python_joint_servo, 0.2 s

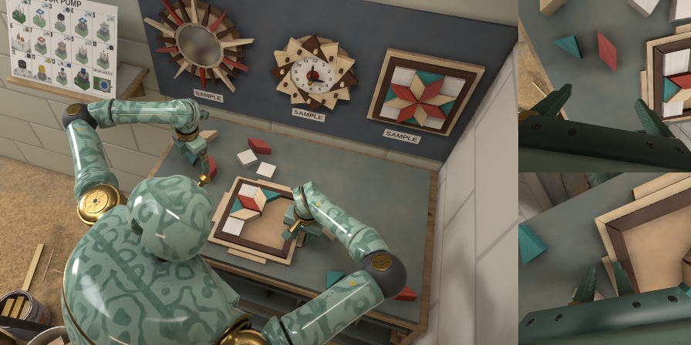R joints 111 21 -112 101 -107 84 -145, 470 -69 77, 1 0 -100, -30 95 0, 30. L joints 112 74 -97 123 133 -113 86, 402 336 155, 1 0 -100, 0 -100 0, 110. Torso joints 287. Base. Camera -41 -374 1136, 45 42 -79, 70 -72 1
right.servo_j([1.937, 0.368, -1.948, 1.762, -1.867, 1.468, -2.536])
right.gripper.move(0.030)
left.servo_j([1.963, 1.296, -1.698, 2.151, 2.313, -1.965, 1.498])
left.gripper.move(0.110)
torso.move(0.287)
base.move(0.000, 0.000, 0.000)

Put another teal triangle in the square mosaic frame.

right.servo_j([1.954, 0.514, -1.973, 1.863, -1.892, 1.469, -2.416])
right.gripper.move(0.046)
left.servo_j([1.964, 1.296, -1.698, 2.151, 2.313, -1.966, 1.499])
